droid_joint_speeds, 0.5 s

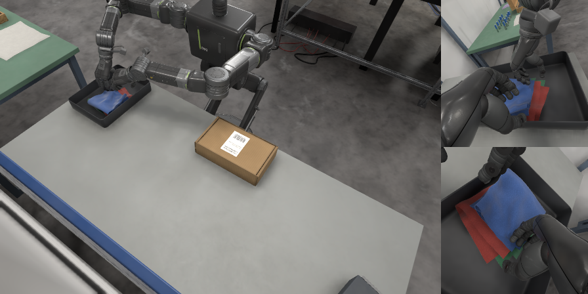R joints 99 80 -96 115 80 -64 31, 431 -352 884, -21 4 -98, 97 13 -20, 35, tips 15 22 124, 21 72 125, 4 72 125, -13 72 122, -27 75 109. L joints 100 2 -91 76 106 -43 6, 450 -222 968, -21 -23 -95, -37 92 -14, 35, tips 15 -22 124, 21 -72 125, 4 -72 125, -12 -73 122, -28 -74 109. Torso joints 233. Base. Camera 1081 671 1883, -51 -31 -80, -55 83 3

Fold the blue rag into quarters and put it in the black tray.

[0.05, 0.01, 0.06, 0.01, 0.06, -0.08, 0.00, 0.64, 0.000, 0.000, 0.000, 0.000, 0.000, 0.000, 0.000, 0.000, 0.000, 0.000, 0.000, 0.000, 0.000, 0.000, 0.000, 0.00, 0.00, 0.00, 0.00, 0.00, 0.00, 0.00, 0.63, 0.000, 0.000, 0.000, 0.000, 0.000, 0.000, 0.000, 0.000, 0.000, 0.000, 0.000, 0.000, 0.000, 0.000, 0.000, 0.000, 0.000, 0.000, 0.000]
